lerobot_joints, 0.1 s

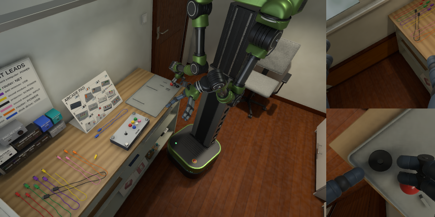R joints 100 -24 90 -42 -73 -73, -20 -379 33, 0 0 -100, 98 -21 0, 39, tips 0 -29 130, 12 27 131, -12 28 130. L joints 0 8 133 34 -98 69, 597 166 522, 85 5 -53, -16 -93 -34, 126, tips 0 75 145, 12 -75 147, -12 -74 146. Torso joints 825. Base. Camera 1092 574 1184, -49 -50 -72, -76 65 7
{"right_j1.pos": 100.4, "right_j2.pos": -24.3, "right_j3.pos": 90.3, "right_j4.pos": -42.2, "right_j5.pos": -72.9, "right_j6.pos": -72.8, "right_grip.pos": 31, "right_thumb_x.pos": 0.0, "right_thumb_y.pos": -28.6, "right_thumb_z.pos": 129.6, "right_index_x.pos": 11.5, "right_index_y.pos": 27.5, "right_index_z.pos": 130.9, "right_middle_x.pos": -11.5, "right_middle_y.pos": 27.9, "right_middle_z.pos": 130.4, "left_j1.pos": -0.1, "left_j2.pos": 8.3, "left_j3.pos": 132.7, "left_j4.pos": 34.3, "left_j5.pos": -97.8, "left_j6.pos": 68.8, "left_grip.pos": 100, "left_thumb_x.pos": 0.0, "left_thumb_y.pos": 75.1, "left_thumb_z.pos": 145.3, "left_index_x.pos": 11.5, "left_index_y.pos": -74.5, "left_index_z.pos": 146.6, "left_middle_x.pos": -11.5, "left_middle_y.pos": -74.3, "left_middle_z.pos": 146.1, "t1.pos": 825.1, "forward.pos": 0.0, "left.pos": 0.0, "turn_left.pos": 0.0}

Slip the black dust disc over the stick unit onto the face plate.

{"right_j1.pos": 100.4, "right_j2.pos": -21.5, "right_j3.pos": 83.1, "right_j4.pos": -42.6, "right_j5.pos": -71.6, "right_j6.pos": -67.7, "right_grip.pos": 31, "right_thumb_x.pos": 0.0, "right_thumb_y.pos": -28.0, "right_thumb_z.pos": 129.5, "right_index_x.pos": 11.5, "right_index_y.pos": 27.0, "right_index_z.pos": 130.1, "right_middle_x.pos": -11.5, "right_middle_y.pos": 28.2, "right_middle_z.pos": 130.3, "left_j1.pos": -0.1, "left_j2.pos": 8.3, "left_j3.pos": 132.7, "left_j4.pos": 34.3, "left_j5.pos": -97.8, "left_j6.pos": 68.8, "left_grip.pos": 100, "left_thumb_x.pos": 0.0, "left_thumb_y.pos": 74.5, "left_thumb_z.pos": 145.2, "left_index_x.pos": 11.5, "left_index_y.pos": -74.4, "left_index_z.pos": 146.7, "left_middle_x.pos": -11.5, "left_middle_y.pos": -74.3, "left_middle_z.pos": 146.2, "t1.pos": 825.1, "forward.pos": 0.0, "left.pos": 0.0, "turn_left.pos": 0.0}
